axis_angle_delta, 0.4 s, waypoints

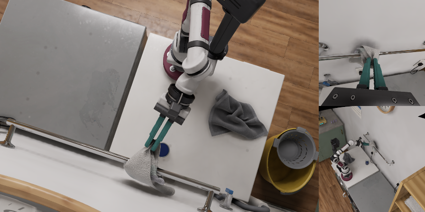R 371 -7 511, 85 -19 -49, -22 -97 0, 8. Camera 377 12 1441, -12 -3 -99, -31 95 0

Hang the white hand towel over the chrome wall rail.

position: -0.3 0.0 -5.4; rotation: 0.18 0.98 -0.02 3.9; gripper: 0.5
